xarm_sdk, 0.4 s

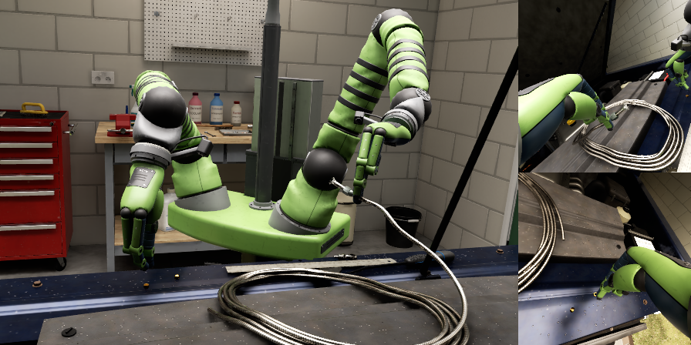R 742 205 48, -9 -3 -100, 96 26 -9, 0, tips 17 39 145, 15 51 144, 6 34 74. L 545 482 166, 54 -8 -84, -84 -9 -54, 0, tips 14 -33 146, 14 -50 144, 7 -37 66. Camera 1301 707 368, -86 -47 -22, -49 87 5
right.set_servo_cartesian([742.0, 205.4, 47.6, -174.7, 0.3, 105.2])
right.set_gripper_position(0)
right.move_thumb(16.5, 38.5, 145.4)
right.move_index(15.0, 50.9, 143.7)
right.move_middle(6.3, 33.8, 73.7)
left.set_servo_cartesian([544.6, 481.9, 166.2, -147.4, -6.3, -88.2])
left.set_gripper_position(0)
left.move_thumb(14.5, -32.8, 146.0)
left.move_index(14.4, -49.7, 143.7)
left.move_middle(6.8, -36.5, 65.8)

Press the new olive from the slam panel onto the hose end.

right.set_servo_cartesian([740.9, 204.4, 36.9, -183.0, 0.0, 105.1])
right.set_gripper_position(14)
right.move_thumb(15.5, 25.4, 145.6)
right.move_index(14.9, 56.1, 143.7)
right.move_middle(6.3, 33.5, 77.8)
left.set_servo_cartesian([544.5, 481.9, 166.3, -147.4, -6.3, -88.2])
left.set_gripper_position(3)
left.move_thumb(17.5, -67.3, 139.9)
left.move_index(20.3, -20.5, 127.6)
left.move_middle(7.2, -36.7, 65.4)
